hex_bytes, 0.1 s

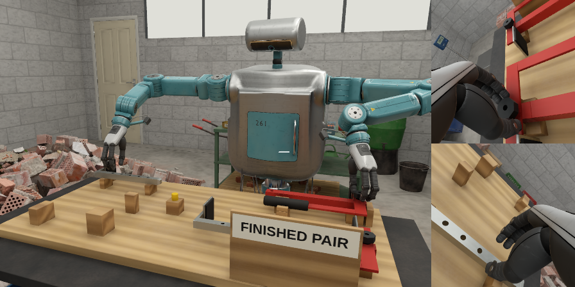R -351 327 1137, 0 100 0, -34 0 -94, 36, tips 15 22 124, 21 72 125, 4 73 125. L 402 334 878, 0 100 1, -13 -1 99, 39, tips 15 -20 124, 21 -74 126, 4 -74 125. Base. Camera 1222, 0 22 98, 100 0 0

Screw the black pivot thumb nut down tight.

800800800800800800A0280080080080080080080080080080080080080F80355498F800800800800800800800800800800800800
